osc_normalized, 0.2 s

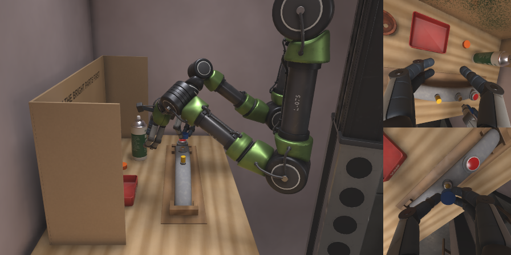R 431 -39 182, 6 -5 -100, -28 -96 3, 18, tips 0 -18 145, 12 16 146, -12 18 146. L 506 96 204, 46 -13 -88, 40 -85 34, 49, tips 0 33 146, 12 -33 147, -12 -32 147. Base. Camera 94 988 609, 27 -90 -35, -95 -30 4

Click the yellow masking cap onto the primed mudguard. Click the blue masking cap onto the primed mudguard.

[0.000, -0.003, -0.033, 0.000, 0.000, 0.000, 0.94, 0.000, 0.000, 0.000, 0.000, 0.000, 0.000, 0.000, 0.000, 0.000, 0.000, 0.000, 0.000, 0.000, 0.000, 0.000, 0.22, 0.000, 0.000, 0.000, 0.000, 0.000, 0.000, 0.000, 0.000, 0.000, 0.000, 0.000, 0.000]
